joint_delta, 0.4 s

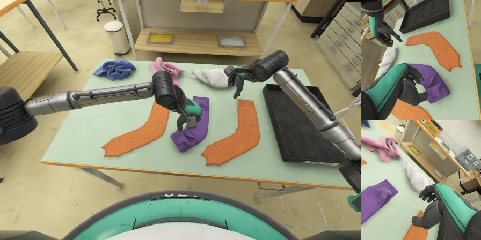R joints 30 41 -31 103 31 -71 30, 535 -218 918, 0 0 -100, 100 7 0, 54, tips 15 12 124, 21 81 126, 4 81 125, -13 82 122, -28 84 109. L joints 65 33 -85 112 55 -66 23, 369 -21 901, -11 18 -98, -53 82 21, 31, tips 15 -24 125, 20 -70 126, 4 -69 126, -12 -70 122, -28 -72 109. Torso joints 327. Base. Head 0 54. Camera 93 0 1370, 54 0 -84, 0 -100 0

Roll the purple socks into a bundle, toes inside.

R500500500501499499501500t500499500i500501500m499500500r500500500l500500500 L488525502523485523502509t500505500i501496500m500495500r500495500l500495500 B500500500
